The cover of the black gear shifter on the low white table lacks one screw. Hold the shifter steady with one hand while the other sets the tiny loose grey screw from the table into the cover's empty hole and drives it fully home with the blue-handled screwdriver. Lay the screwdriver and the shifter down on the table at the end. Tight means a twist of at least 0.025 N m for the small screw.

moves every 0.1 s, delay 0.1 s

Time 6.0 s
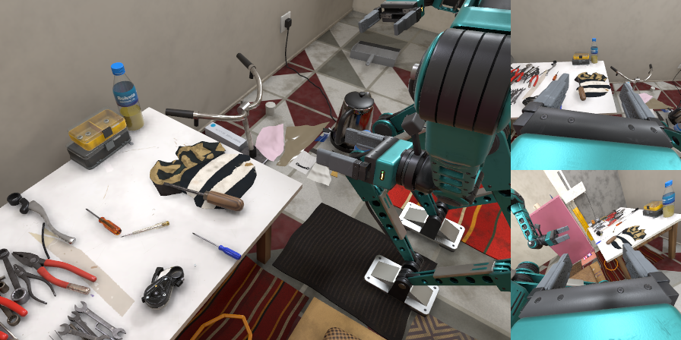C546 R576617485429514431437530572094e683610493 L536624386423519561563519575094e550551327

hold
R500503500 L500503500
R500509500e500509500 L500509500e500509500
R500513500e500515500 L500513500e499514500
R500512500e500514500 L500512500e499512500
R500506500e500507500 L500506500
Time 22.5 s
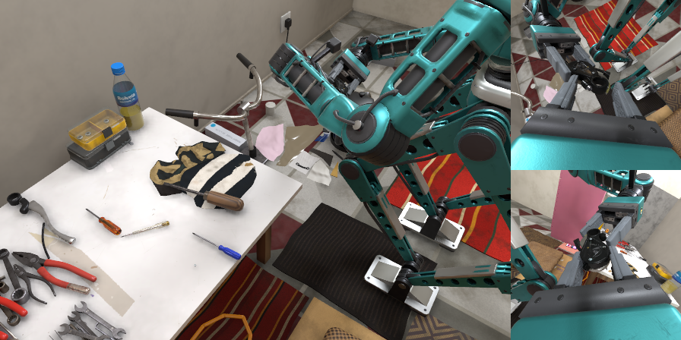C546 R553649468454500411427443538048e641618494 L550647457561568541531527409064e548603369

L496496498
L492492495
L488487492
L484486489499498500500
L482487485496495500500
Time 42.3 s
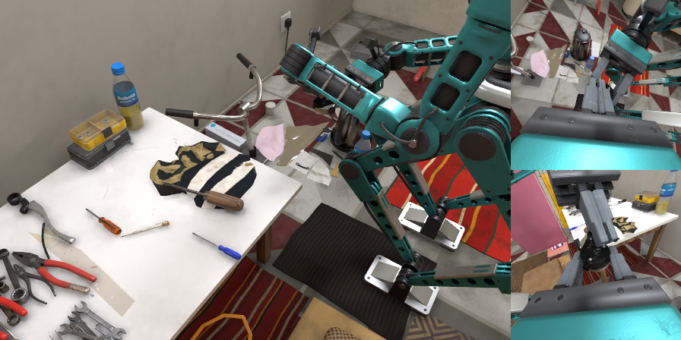C546 R551654462421526445443500582048e665620483 L549647468549566557582486445004e578619389

hold
hold
L500500500500500500512
hold
hold
hold
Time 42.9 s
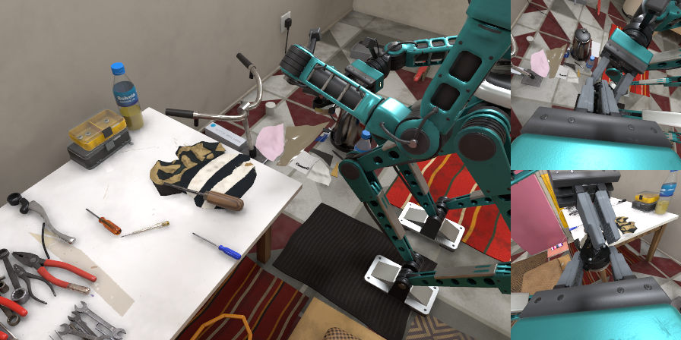C546 R551654462421526445443500582048e665620483 L549647468549566557583486445016e578619389

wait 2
L499498499
L499495499
L498490498
L496487495499499500500
L492487489497497500500
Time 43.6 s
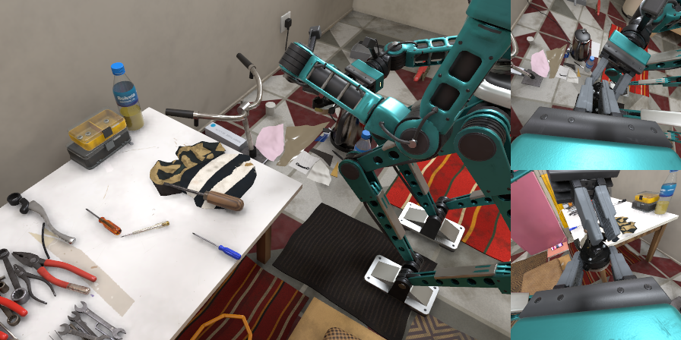C546 R551654462421526445443500582048e664620483 L548644467549566557583486446016e577619389

L488489482495495500520e491497485
L483493471491491499500e485494470
L479498463488487499500e488493467
L474504455486483499500e493493466
R500500501 L471507450484481499500e492489462
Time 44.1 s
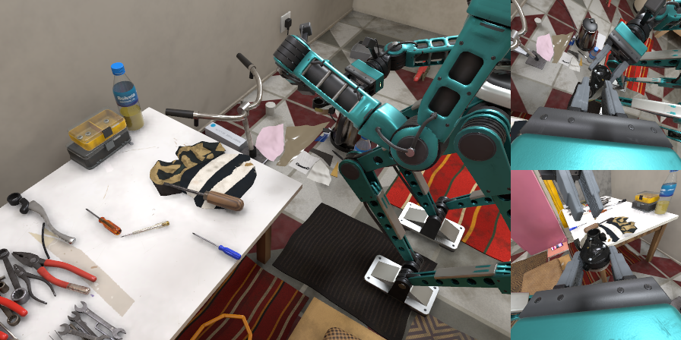C546 R551654462421526445443500582048e664620483 L539641452540575553590478464035e572616375

R499501503501501501500 L470509448484480499500e495489465
R499503507502502501500 L470511448485479500500
R498505512504503502500 L470512447486478501500
R497507517506504503500 L470512448487478502500
R495509521507505504500 L470514448488478502500
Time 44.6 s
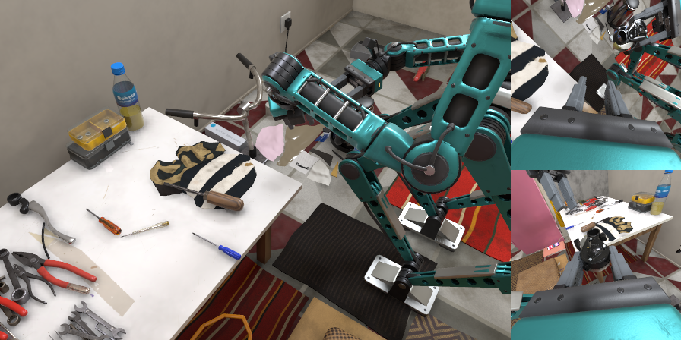C546 R550656465419527448445496584048e664620483 L525646426523587543596473505036e572612361

R495511525508506505500 L470515448488477502500
R495512527509506505500 L470516448489477503500
R495512528509507505500 L470517448490477503500e507499495
R494512528509507505500 L470517449491477504500
R495512527509507504500 L471518449492477505500
